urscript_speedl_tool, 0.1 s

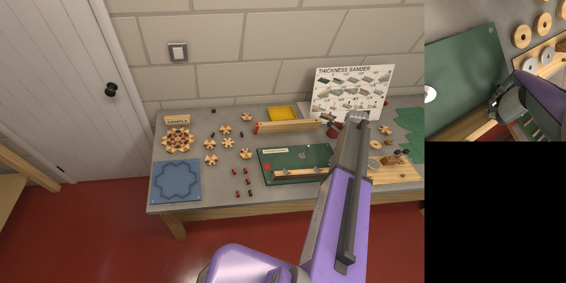R 547 785 458, -55 59 -59, 70 71 6, 4, tips 15 31 122, 16 63 122, 6 37 87, -9 32 78, -18 32 70. Base. Camera 831, 0 80 60, 100 0 0

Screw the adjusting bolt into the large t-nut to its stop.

speedl(in_tool([0.000, 0.000, 0.000, 0.00, 0.00, 0.00]), a=5)
rq_move(255)
set_thumb([0.005, 0.025, -0.015])
set_index([0.011, -0.036, -0.012])
set_middle([0.003, -0.018, -0.026])
set_ring([0.000, -0.009, -0.017])
set_little([0.003, -0.004, -0.014])
set_base([0.000, 0.000, 0.00])
